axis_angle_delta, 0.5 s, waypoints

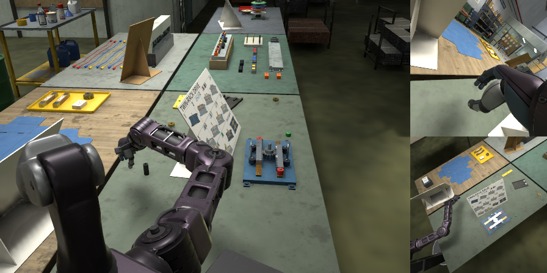R 537 -558 111, 17 -7 -98, 90 -39 18, 32, tips 12 17 104, 20 61 105, 5 62 105, -8 34 56, -18 33 50. Base. Camera -233 188 739, 48 -75 -46, -85 -53 -2

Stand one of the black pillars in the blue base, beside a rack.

position: 2.3 -10.9 -1.1; rotation: -0.03 0.00 -1.00 25.2; gripper: 3.2; thumb: 0.0 0.0 0.0; index: 0.0 0.0 0.0; middle: 0.0 0.0 0.0; ring: 0.0 0.0 0.0; little: 0.0 0.0 0.0
base: 0.0 0.0 0.0
